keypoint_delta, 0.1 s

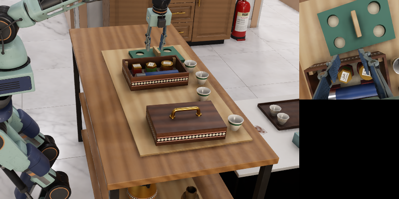R 57 777 1683, -6 98 18, 95 1 30, 51. Base. Camera 897, 2 54 84, 100 -4 0

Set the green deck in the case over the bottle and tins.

R513511538492494523491494526
